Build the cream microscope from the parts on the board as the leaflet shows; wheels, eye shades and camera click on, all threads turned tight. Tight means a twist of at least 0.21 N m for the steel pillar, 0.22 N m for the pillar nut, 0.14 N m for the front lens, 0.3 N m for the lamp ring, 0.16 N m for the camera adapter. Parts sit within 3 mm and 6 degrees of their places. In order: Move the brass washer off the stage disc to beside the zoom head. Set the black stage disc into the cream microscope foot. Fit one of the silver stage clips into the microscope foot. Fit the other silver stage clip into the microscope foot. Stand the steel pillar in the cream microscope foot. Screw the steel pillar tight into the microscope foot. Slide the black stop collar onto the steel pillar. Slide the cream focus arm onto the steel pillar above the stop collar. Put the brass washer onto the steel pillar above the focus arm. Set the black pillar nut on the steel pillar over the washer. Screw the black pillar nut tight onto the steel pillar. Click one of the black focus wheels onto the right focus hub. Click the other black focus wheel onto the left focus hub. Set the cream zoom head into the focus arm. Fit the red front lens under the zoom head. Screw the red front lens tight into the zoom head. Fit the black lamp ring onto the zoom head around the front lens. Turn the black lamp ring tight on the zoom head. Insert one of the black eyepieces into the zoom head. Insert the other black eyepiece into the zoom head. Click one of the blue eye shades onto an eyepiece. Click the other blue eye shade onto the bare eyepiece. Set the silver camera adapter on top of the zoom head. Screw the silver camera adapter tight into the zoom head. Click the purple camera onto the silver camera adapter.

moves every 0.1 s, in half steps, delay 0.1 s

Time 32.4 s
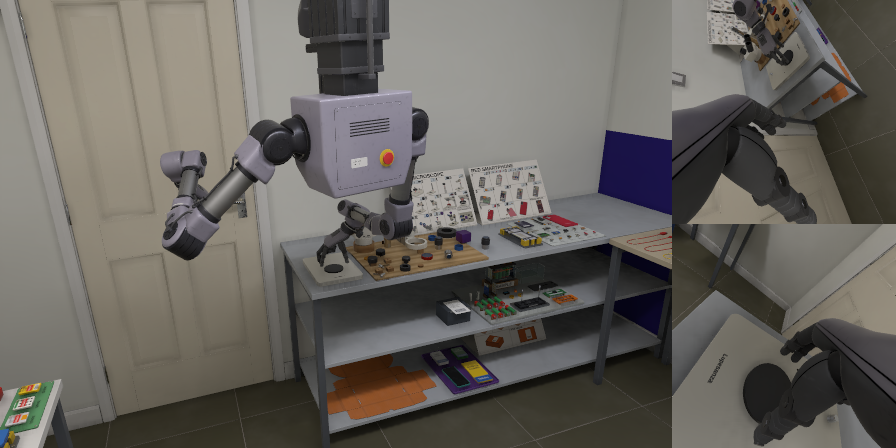C519 R487700710497599511401499486091t515494625i525600625m505600625r489540566l473538560e542641638 L373628643461591517422477442096t515512623i526395624m505394625r484394622l460398603e392614554

R500486498500500500500
hold
hold
hold
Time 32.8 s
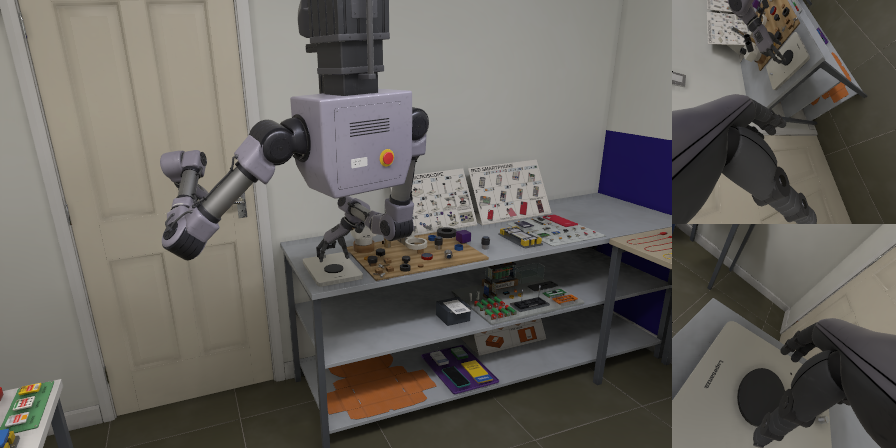C519 R487698710497599511401499486092t515493625i525600625m505600625r489540566l473538560e542641637 L373628643461591517422477442096t515512623i526395624m505394625r484394622l460398603e392614554

hold
Ri500501500m500494500
Rt500498499i500503500m500472493
Rt500496499i500504500m500450472
Rt500495498i500503499m500453457
Rt500496499m500473461
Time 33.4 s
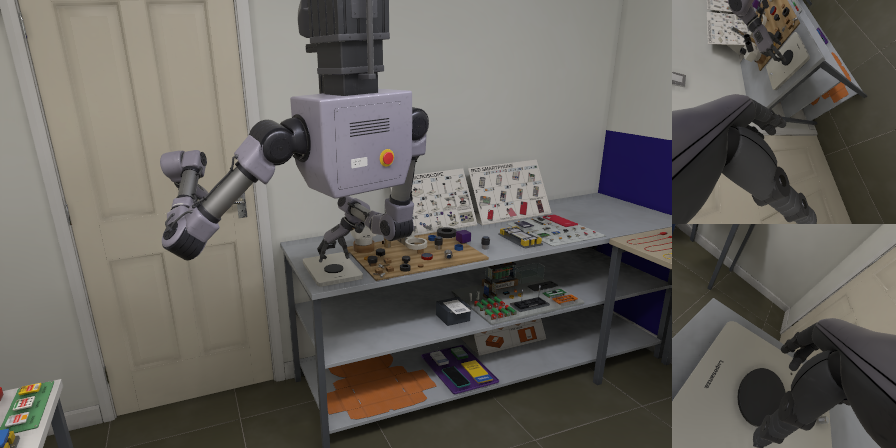C519 R487698710497599511401499486076t515490624i526604625m505560609r489540566l473538560e542641638 L373628643461591517422477442096t515512623i526395624m505394625r484394622l460398603e392614554

Rm500491478
hold
Rm500499495
R504500499500502500500t500502501i500501500m500500496
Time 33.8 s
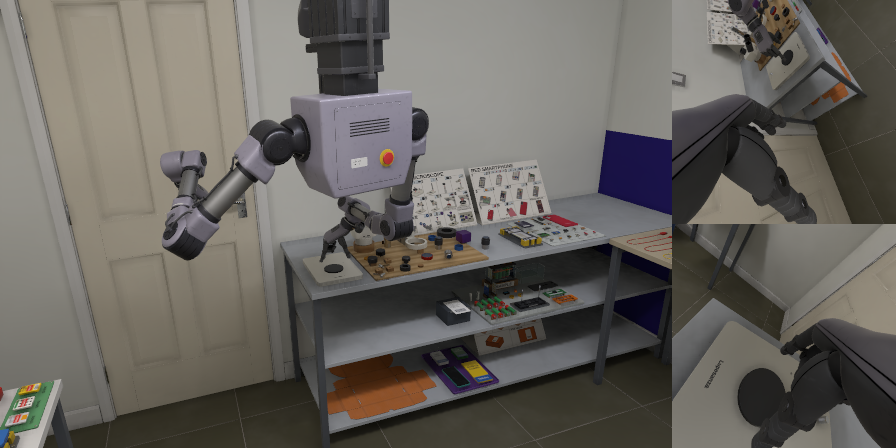C519 R487698710497599511401499486069t515488623i525600626m505543578r489540566l473538560e542641638 L373628643461591517422477442096t515512623i526395624m505394625r484394622l460398603e392614554

R520502494500512502500t500505502i500498500
R542506486498524502500t500508501i499494499
R573510474494542501500t500510501i499491500
R597512466493556503500t500511500i499490497
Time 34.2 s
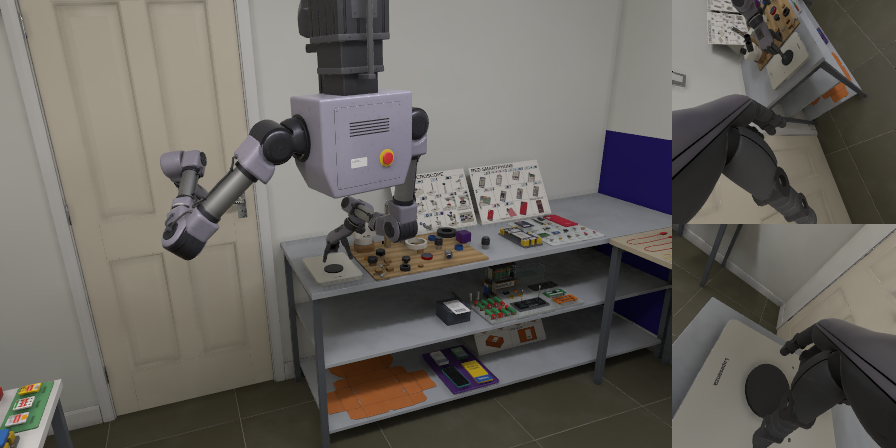C519 R493698708498600510400498500060t515494624i525595626m505544575r489540566l473538560e551642631 L373628643461591517422477442096t515512623i526395624m505394625r484394622l460398603e392614554

R612516461491564502500t500510496i499490493
R612516461492564500500t500511491i499490489
R609514463494564501500t500511487i499491487
R603514464493562503500t500510487i499491490
